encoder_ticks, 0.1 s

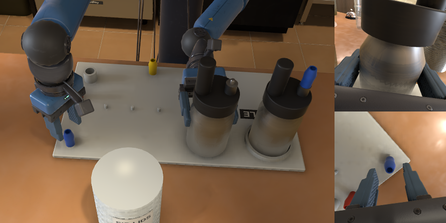R joints -1 51 45 0 -96 120, 703 -207 78, 0 0 -100, 88 -48 0, 44. L joints -24 6 84 -81 -36 -97, 655 96 95, 98 19 -8, 19 -98 0, 91. Torso joints 775. Camera 1193 20 736, -65 -2 -76, -9 99 5
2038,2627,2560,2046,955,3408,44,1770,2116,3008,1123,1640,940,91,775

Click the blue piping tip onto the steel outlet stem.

2038,2629,2550,2046,963,3409,44,1769,2116,3002,1123,1640,945,81,775
